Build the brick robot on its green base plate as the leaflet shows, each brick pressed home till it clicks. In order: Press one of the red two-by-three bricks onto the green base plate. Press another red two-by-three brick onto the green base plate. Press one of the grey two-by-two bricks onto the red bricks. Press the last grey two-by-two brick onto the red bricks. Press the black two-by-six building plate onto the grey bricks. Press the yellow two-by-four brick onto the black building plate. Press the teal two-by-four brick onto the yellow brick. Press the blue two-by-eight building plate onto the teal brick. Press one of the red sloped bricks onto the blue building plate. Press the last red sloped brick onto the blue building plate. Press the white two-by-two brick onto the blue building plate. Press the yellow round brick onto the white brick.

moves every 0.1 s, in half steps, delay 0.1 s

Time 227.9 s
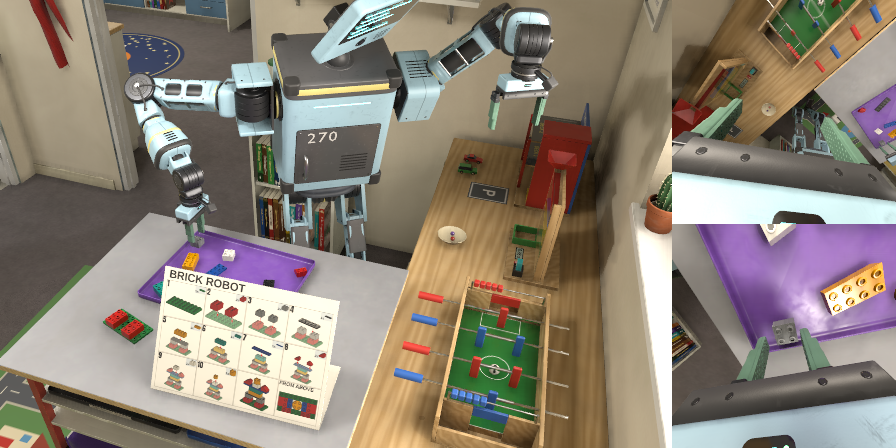C536 R400784623500600501462501408045e361688675 L616666591500600499403500476110e620628666

R500524497500502500500e496490462
R500520500e497492470
R500510500e499492480
R500504500
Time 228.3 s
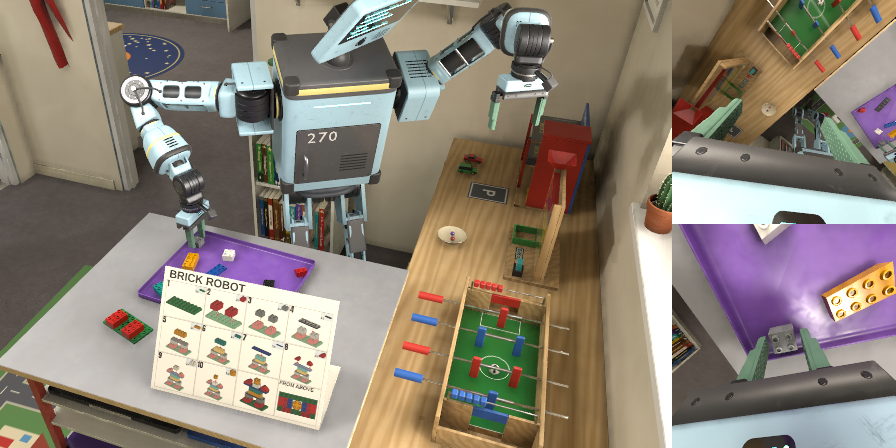C536 R400789622501600501461501408045e360686668 L616666591500600499403500476110e620628666

hold
hold
hold
R500500500500500500460
R500500500500500500460
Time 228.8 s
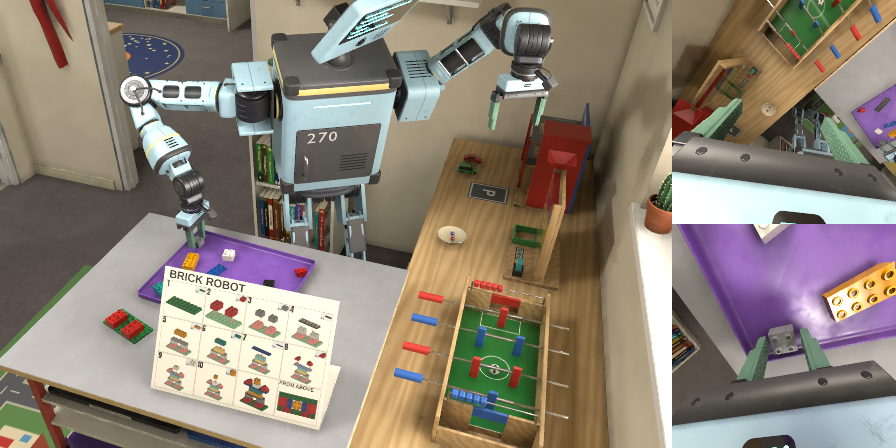C536 R400789622501600501461501408045e360685667 L616666591500600499403500476110e620628666

R500500500500500500460
R500500500500500500469
hold
hold
R500480500
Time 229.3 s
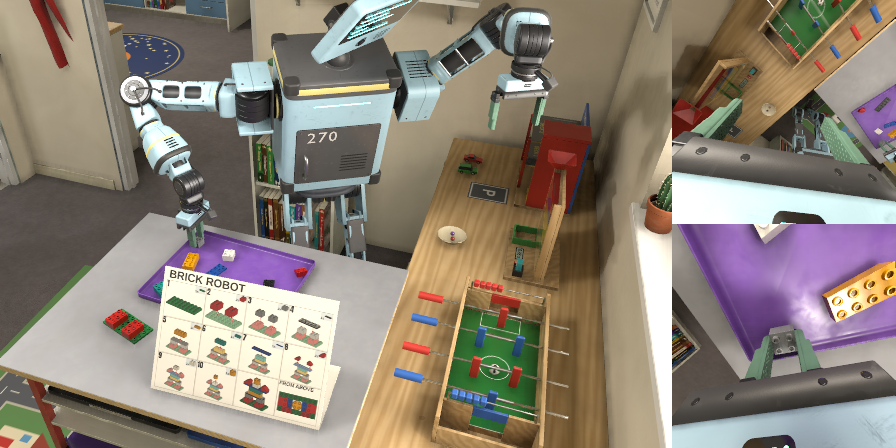C536 R400789622501600501461501408031e360685667 L616666591500600499403500476110e620628666

R500460497500502500500
R492446482500518500500
R482444463500536500500
R473454436500546500500e500514494
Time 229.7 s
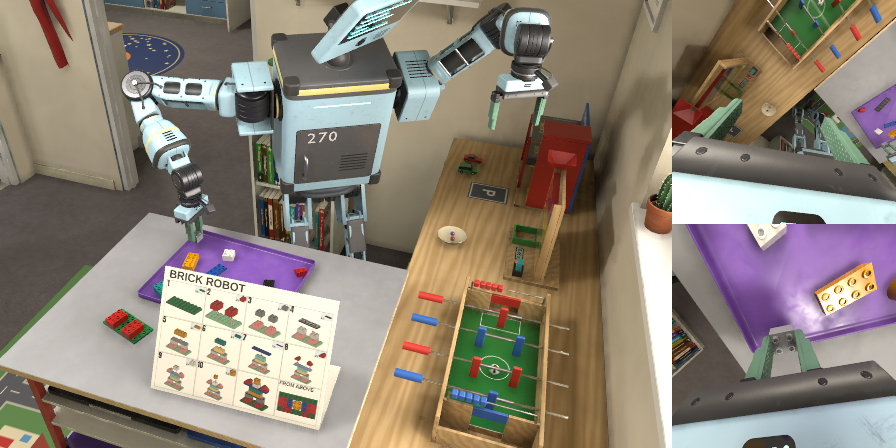C536 R399781620501600501456501410031e360683671 L616666591500600499403500476110e620628666

R464468414500552500500e497522468
R459482405500554500500e495522448
R459490405499554501500
R459494405499552501500
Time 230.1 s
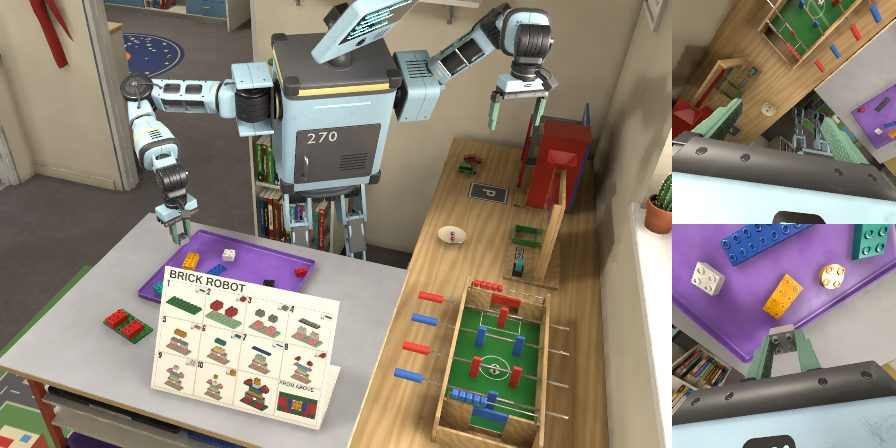C536 R392774604501600501426502433031e360687666 L616666591500600499403500476110e620628666

R457498406500552500500
R457498403499554501500
R459496405499552501500
R459496405499552501500
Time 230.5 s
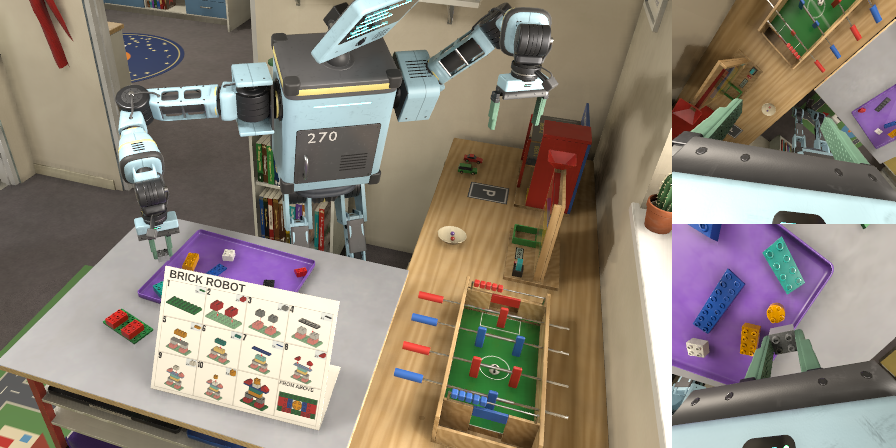C536 R383773583502600501405502468031e360689650 L616666591500600499403500476110e620628666

R459498405499554501500
R457498403499554501500
R457500403499552501500
R457506406499552501500
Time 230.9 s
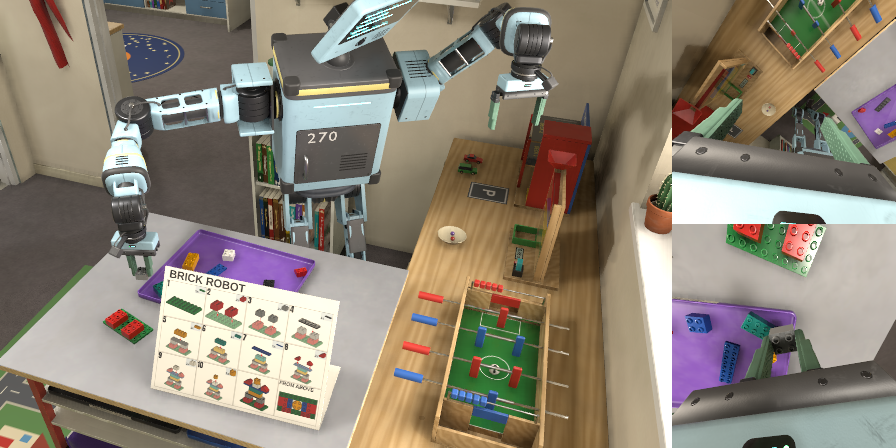C536 R374772561502600500400502509031e365690633 L616666591500600499403500476110e620628666

R459514408500552503500e551510406
R464524423500546503500
R474530439499538501500
R484534470499526501500
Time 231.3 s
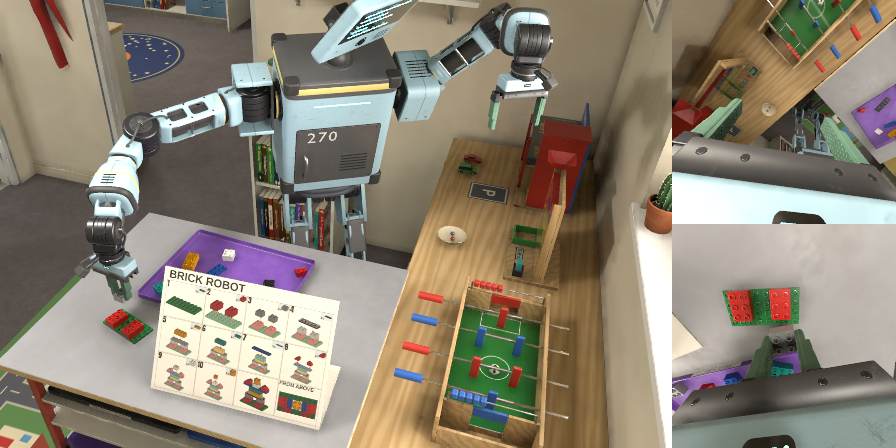C536 R366775542502600500411501545031e375693613 L616666591500600499403500476110e619628666

R492528488499516501500
R496518499
R499508501
hold
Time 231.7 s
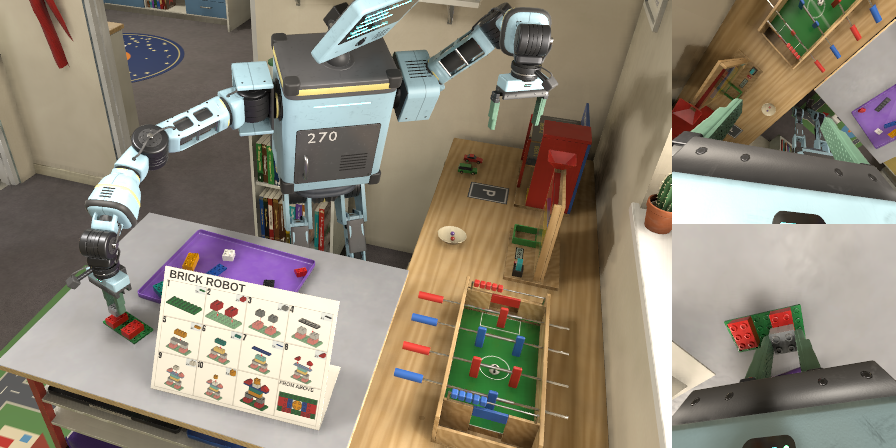C536 R364781537501600499418501557031e381697607 L616666591500600499403500476110e620628666

hold
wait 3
R500504500
R500508500
R500510500
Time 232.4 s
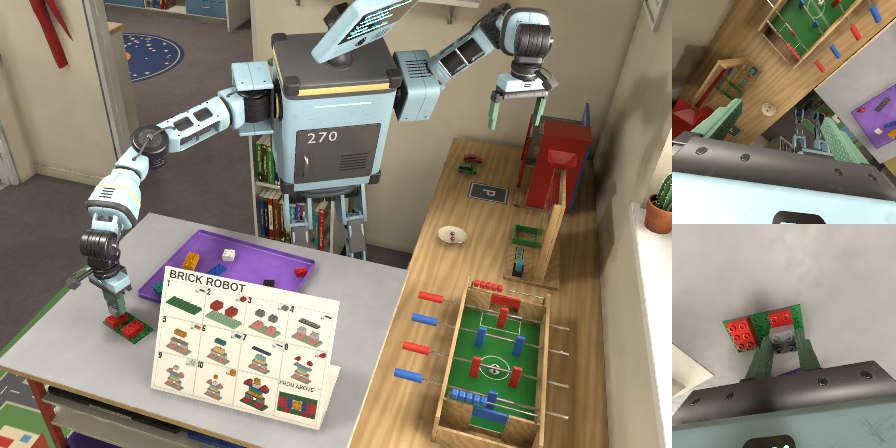C536 R364781537501600500418501557031e381697607 L616666591500600499403500476110e620628666

R500508500
R499504501
hold
R501500501
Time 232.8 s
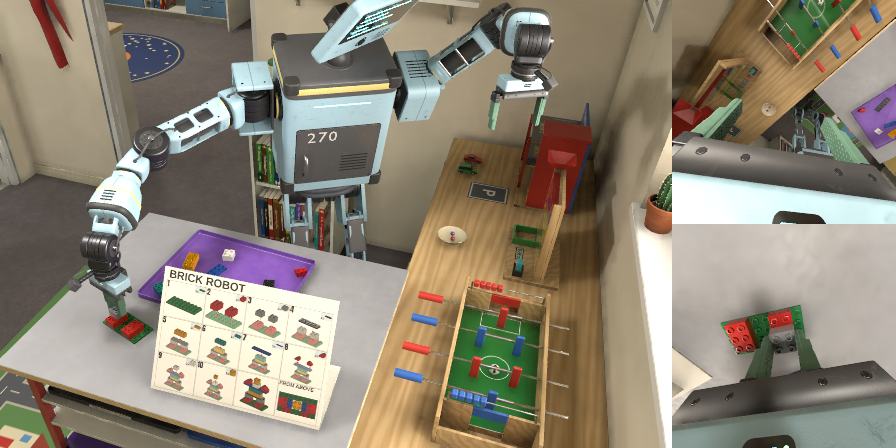C536 R364783537501600499418501557031e381698607 L616666591500600499403500476110e620628666

R503500500
R501500499
R499500499
hold
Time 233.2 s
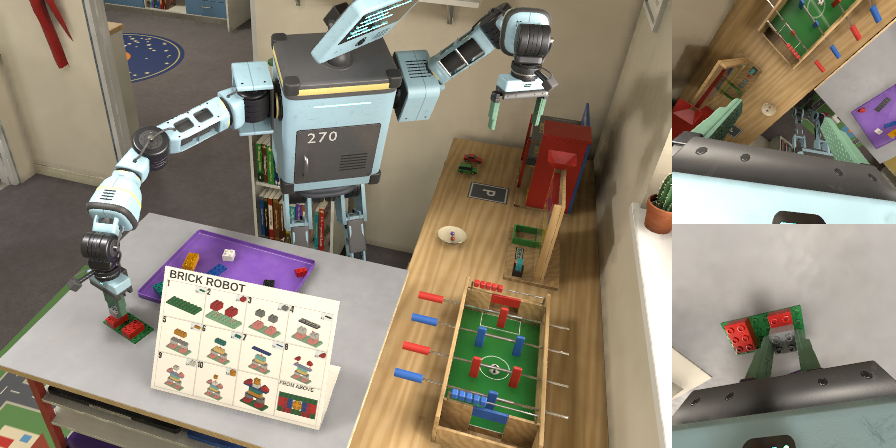C536 R364783538501600500418501557031e381698607 L616666591500600499403500476110e620628666

hold
R500510500
R500518500
R500524500
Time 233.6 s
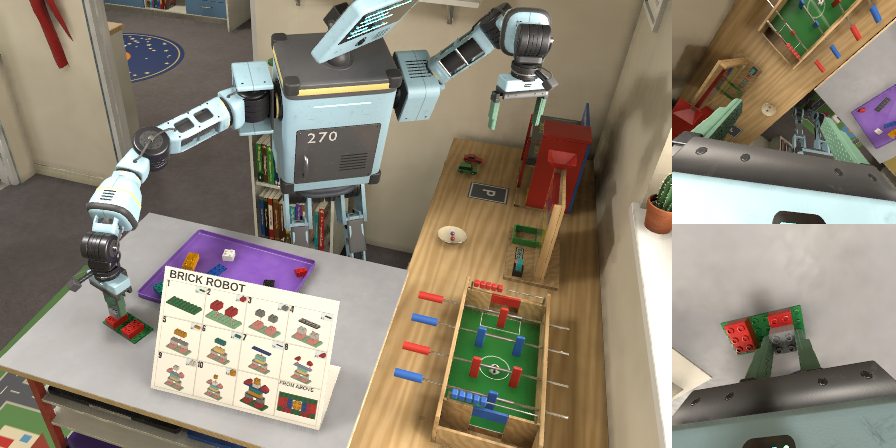C536 R364783537501600499418502557031e381698606 L616666591500600499403500476110e619628666

R500526500
R500528500
R500526500
R500516500
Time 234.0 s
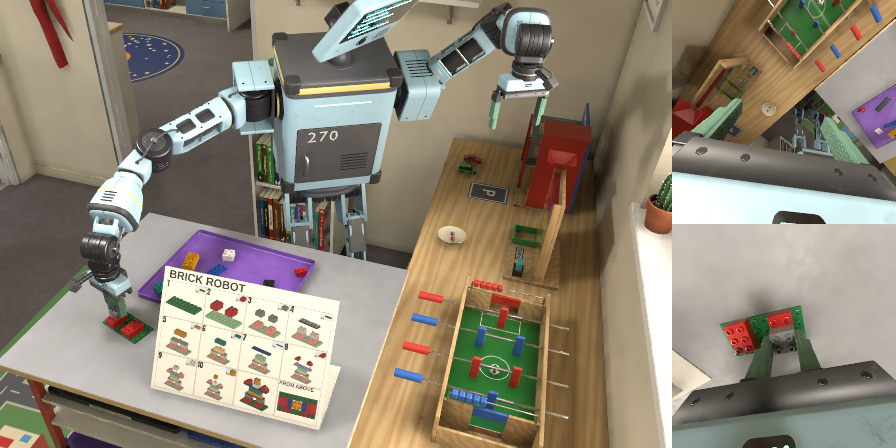C536 R364784537502600499418502557031e382699606 L616666592500600499403499476110e620628666

R500504500
R500502500
hold
hold
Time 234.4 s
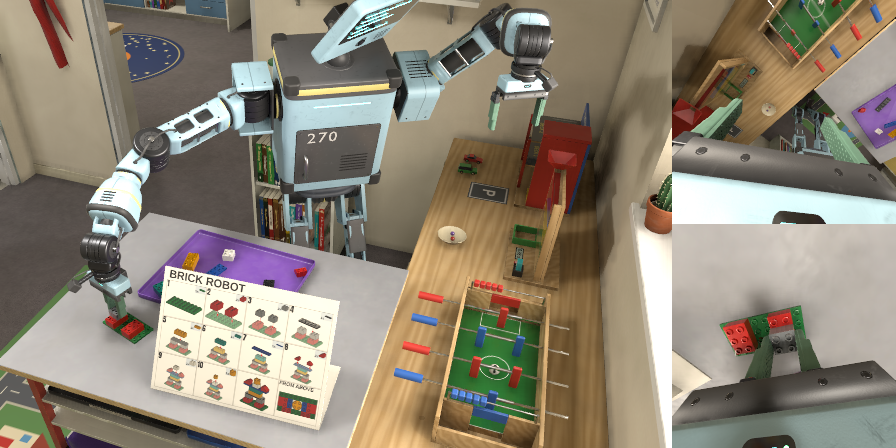C536 R364784537502600499418502557031e381698606 L616666591500600499403500476110e620628666

hold
R500502500500500500514
hold
hold
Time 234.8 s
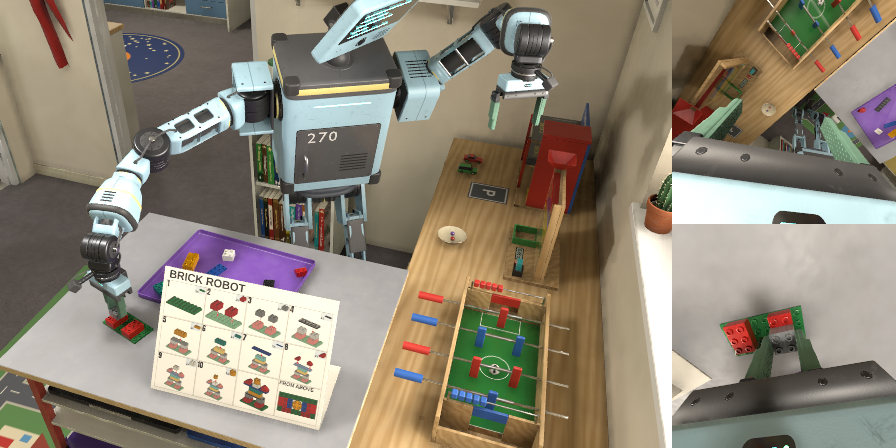C536 R364784537502600499418502557037e381698606 L616666591500600499403500476110e619628666

hold
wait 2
R500480500
R504460501
R515446510500498500500
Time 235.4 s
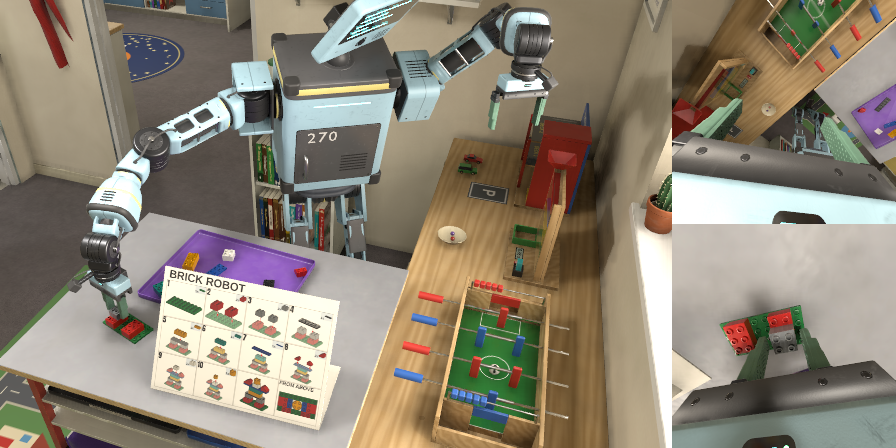C536 R364782537501600499418501557045e381698607 L616666591500600499403500476110e620628666

R531444522501494501500
R553454536501492501500
R571470549500490500500
R579486556501490499500
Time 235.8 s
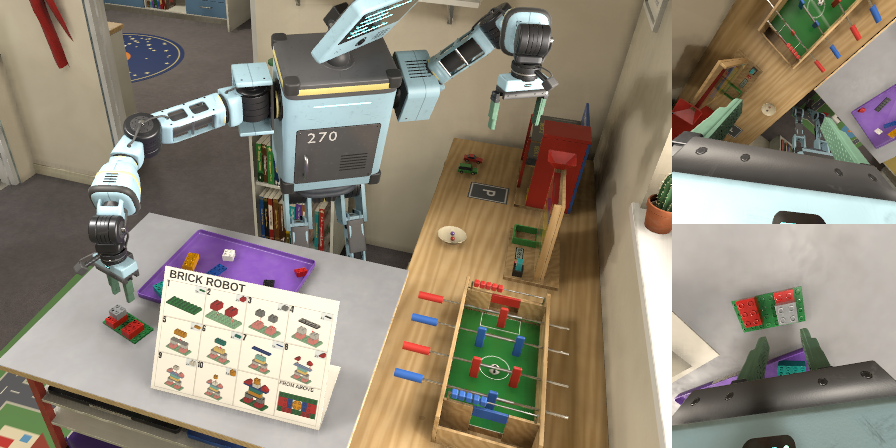C536 R371771542500600500416501554045e374691615 L616666591500600499403500476110e619628666

R584494556501490499500
R590500553501490499500
R589504547501492499500
R594506535501490499500
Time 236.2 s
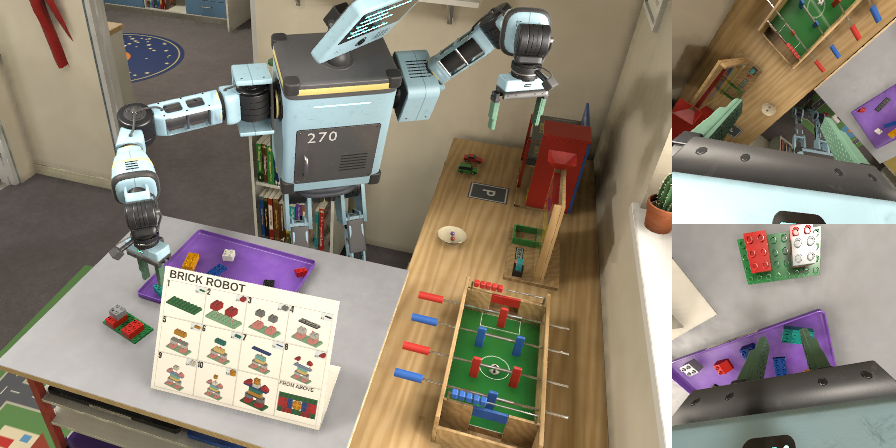C536 R389769554501600499412501547045e368689625 L616666591500600499403500476110e620628666

R598506522501490499500e511496475
R600506505503490500500
R598506488500490500500
R597508471500490500500
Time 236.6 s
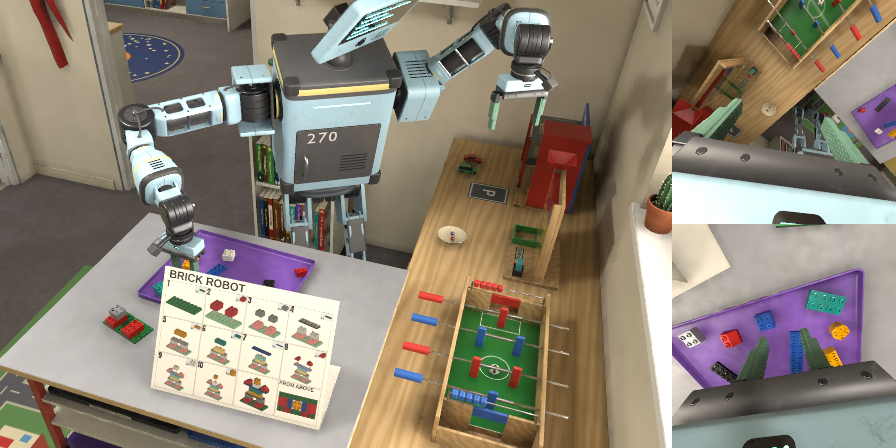C536 R410770560501600500409500541045e370689621 L616666591500600499403500476110e620629666

R592510459500490500500
R586510451501490499500
R586512445501490499500
R583518442500492500500
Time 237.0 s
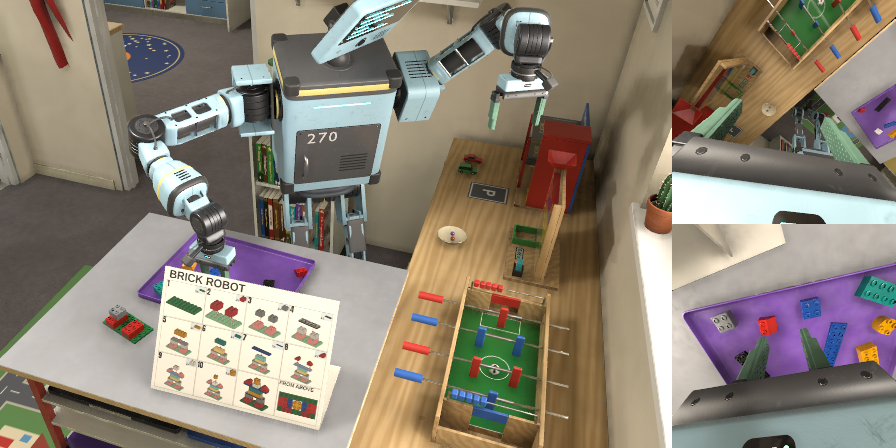C536 R430772552501600501406500534045e381690605 L616666591500600499403500476110e619628666

R579524444499490501500e577510437
R565534456500490500500e569514449
R549538466499494499500
R526538483500496500500
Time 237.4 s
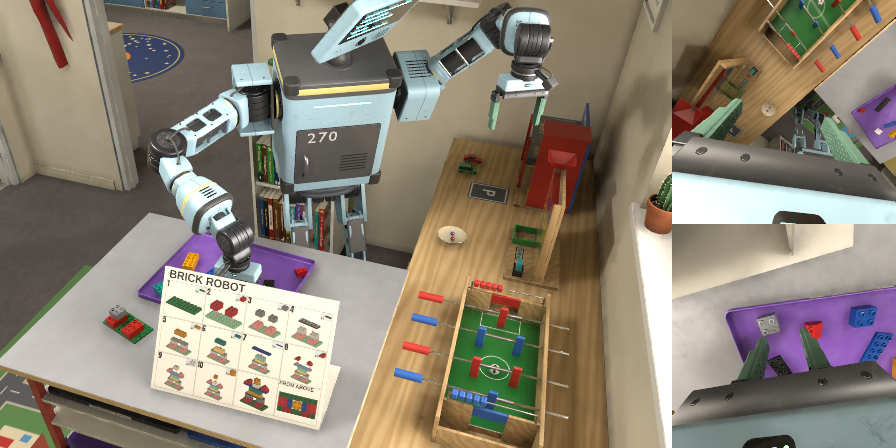C536 R447777540500600501404500527045e397693592 L616666591500600499403500476110e619628666

R511524491
R501516499
hold
R500502500
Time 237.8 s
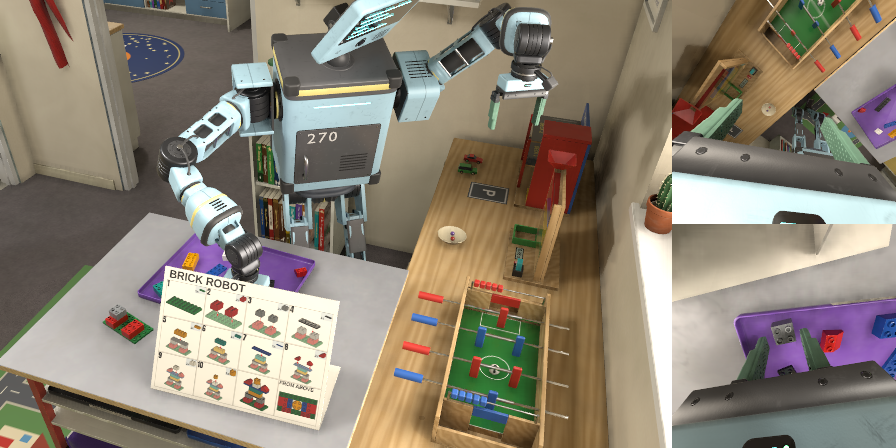C536 R451783538500600501403500525045e403696589 L616666591500600499403500476110e620628666

hold
hold
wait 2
R500506500
R500514500500498500500
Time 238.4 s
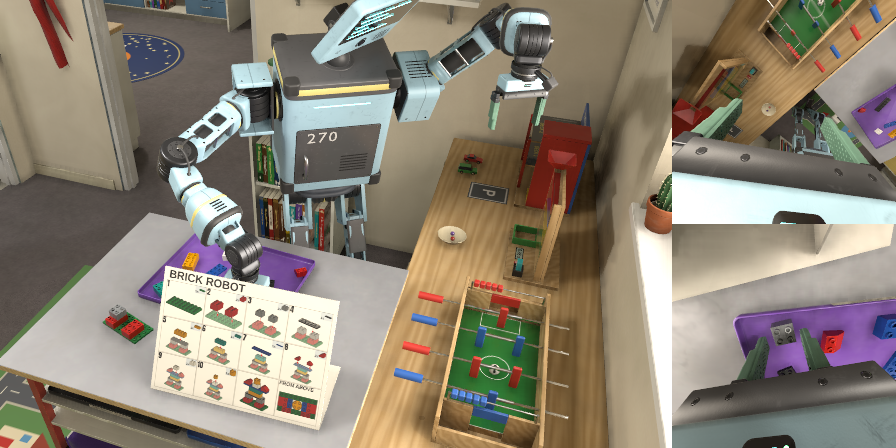C536 R451783538500600501403500525045e403696589 L616666591500600499403500476110e620628666

R501522501
R501524501
R500520500
R500510500
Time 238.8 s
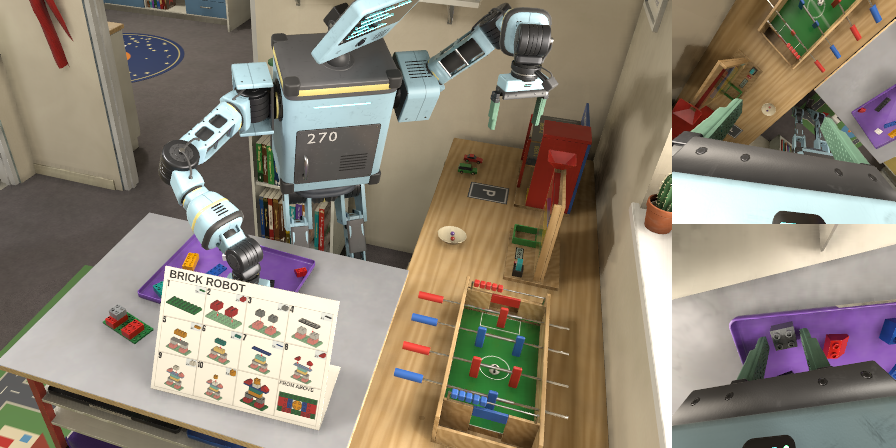C536 R451787538500600501403500524045e404698589 L616666591500600499403500476110e620628666

R500504500
hold
hold
R500500500500500500460
R500500500500500500460
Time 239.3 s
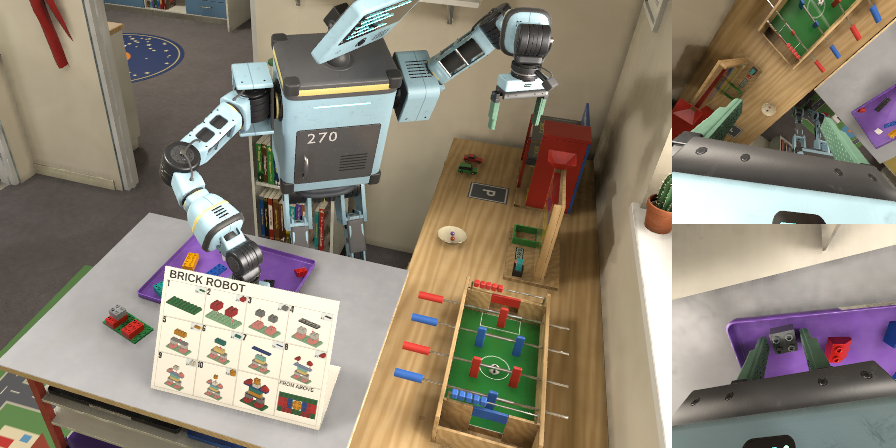C536 R451789538500600501403500524045e404699589 L616666591500600499403500476110e620628666

R500500500500500500461
hold
hold
hold
R500482500
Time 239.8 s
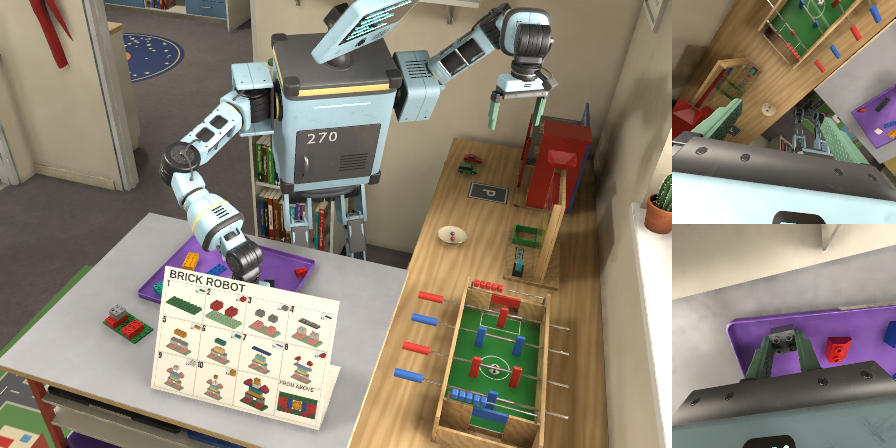C536 R451789538500600501403500524031e404699589 L616666591500600499403500476110e620628666

R499460501
R486444509499504499500
R469440520500508500500
R443450535500510500500
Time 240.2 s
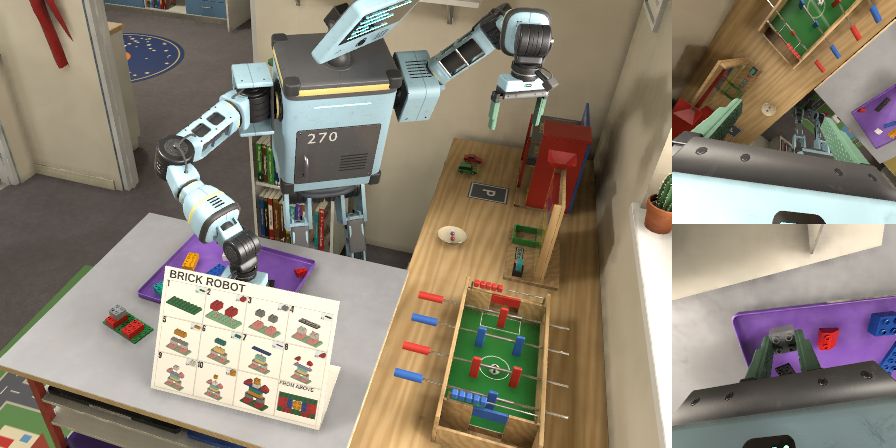C536 R449780540501600500404500526031e400695590 L616666591500600499403500476110e620628666

R425464546500510500500
R417478552501512499500e429480562
R412486551501512499500
R409492545500512500500
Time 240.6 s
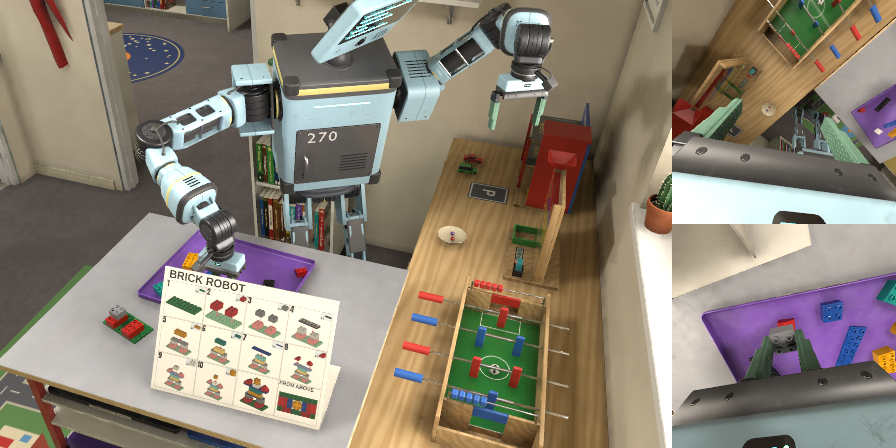C536 R432772549501600500406501534031e385690601 L616666591500600499403500476110e620628666

R406498537501510501500
R402494517501510501500
R401494498500512500500
R404498476500512500500
